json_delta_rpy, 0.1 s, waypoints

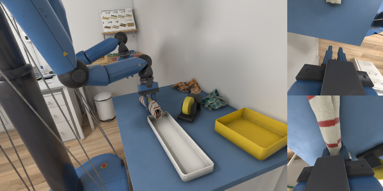R 434 -66 31, 2 -21 -98, 100 6 0, 28. L 379 203 131, 8 0 -100, -100 -3 -8, 21. Base. Camera 275 -688 397, 18 89 -42, 97 -24 -10

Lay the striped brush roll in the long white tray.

{"right": {"position": {"x": 0.5, "y": 1.9, "z": 6.0}, "rotation": {"roll": 1.6, "pitch": 0.1, "yaw": 0.1}, "grip": 0.20}, "left": {"position": {"x": 0.8, "y": -0.4, "z": -0.3}}, "base": {"forward": -0.4, "left": 0.6, "turn_left": 0.0}}
